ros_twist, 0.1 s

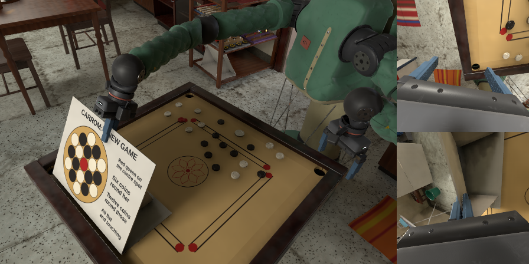R 1077 240 239, 46 19 -86, -79 -34 -50, 3. L 462 527 185, 0 0 -100, 0 -100 0, 110. Base. Camera 1083 917 819, -30 -69 -66, -92 38 2

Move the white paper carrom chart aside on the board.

right_twist: {linear: {x: 0.006, y: 0.001, z: -0.023}, angular: {x: -0.01, y: 0.05, z: 0.00}}
right_gripper: {position: 0.043}
left_twist: {linear: {x: 0.000, y: 0.000, z: 0.000}, angular: {x: 0.00, y: 0.00, z: 0.00}}
left_gripper: {position: 0.110}
cmd_vel: {linear: {x: 0.000, y: 0.000}, angular: {z: 0.00}}
